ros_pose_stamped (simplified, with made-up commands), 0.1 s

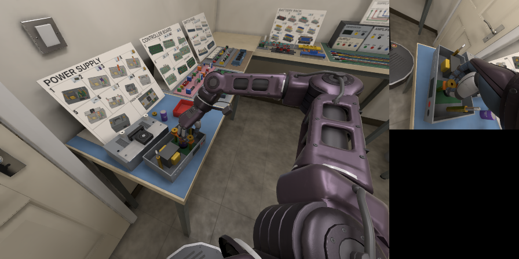R 429 -210 86, 0 -1 -100, 6 100 -1, 17, tips 13 25 104, 19 55 105, 4 54 105, -8 34 48, -18 35 43. Base. Head -31 46. Camera 120 -43 483, 60 -36 -72, -51 -86 0
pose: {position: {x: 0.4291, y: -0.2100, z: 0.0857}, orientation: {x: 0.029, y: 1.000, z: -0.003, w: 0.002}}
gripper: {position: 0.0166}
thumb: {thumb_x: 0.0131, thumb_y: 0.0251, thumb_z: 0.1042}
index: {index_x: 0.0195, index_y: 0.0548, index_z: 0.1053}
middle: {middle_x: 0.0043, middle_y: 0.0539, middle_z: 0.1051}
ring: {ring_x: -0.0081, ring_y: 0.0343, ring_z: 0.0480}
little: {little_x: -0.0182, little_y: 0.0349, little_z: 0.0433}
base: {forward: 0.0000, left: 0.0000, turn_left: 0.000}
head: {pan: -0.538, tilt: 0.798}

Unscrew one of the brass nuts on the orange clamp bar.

pose: {position: {x: 0.4287, y: -0.2090, z: 0.0852}, orientation: {x: -0.203, y: 0.979, z: 0.001, w: -0.001}}
gripper: {position: 0.0017}
thumb: {thumb_x: 0.0134, thumb_y: 0.0367, thumb_z: 0.1007}
index: {index_x: 0.0185, index_y: 0.0458, index_z: 0.1023}
middle: {middle_x: 0.0053, middle_y: 0.0463, middle_z: 0.1021}
ring: {ring_x: -0.0081, ring_y: 0.0348, ring_z: 0.0474}
little: {little_x: -0.0181, little_y: 0.0349, little_z: 0.0428}
base: {forward: 0.0000, left: -0.0001, turn_left: -0.001}
